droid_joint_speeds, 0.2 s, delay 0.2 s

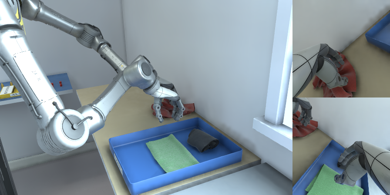R joints 14 27 -36 109 3 -75 47, 586 -199 128, 2 0 -100, 100 -2 2, 40, tips 14 22 134, 25 79 135, 6 79 135, -11 79 132. L joints 56 27 -89 78 20 -51 85, 695 38 76, 1 0 -100, -99 16 -1, 40, tips 14 -23 134, 24 -79 135, 7 -79 135, -11 -79 131. Torso joints 924. Base. Camera 198 -1016 571, 32 87 -37, 93 -37 -6

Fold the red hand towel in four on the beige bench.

[0.00, 0.00, 0.00, 0.00, 0.00, 0.00, 0.00, 0.61, 0.000, 0.000, 0.000, 0.000, 0.000, 0.000, 0.000, 0.000, 0.000, 0.000, 0.000, 0.000, -0.03, -0.03, 0.00, -0.06, -0.02, 0.04, 0.00, 0.61, 0.000, 0.000, 0.000, 0.000, 0.000, 0.000, 0.000, 0.000, 0.000, 0.000, 0.000, 0.000, 0.000, 0.000, 0.000, 0.00]
